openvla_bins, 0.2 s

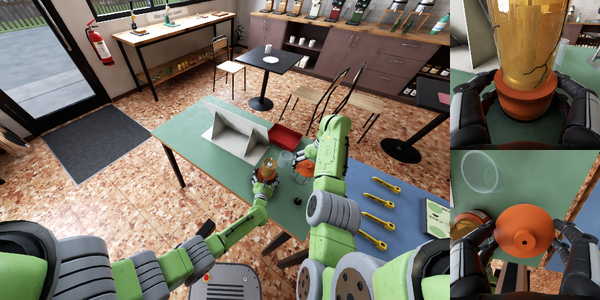R 385 82 751, 0 65 76, 94 26 -22, 91, tips 19 -54 147, 18 53 147, -18 53 147, -18 -54 147. L 220 132 857, 34 -56 75, 94 26 -22, 83, tips 18 51 147, 18 -49 147, -18 -49 147, -18 51 147. Base. Camera 771, 0 -65 -76

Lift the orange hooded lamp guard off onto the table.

137 144 143 128 128 128 153 128 128 128 128 128 128 128 128 128 128 128 128 128 128 128 128 128 128 137 128 128 128 128 128 128 128 128 128 128 128 128 128 128 128
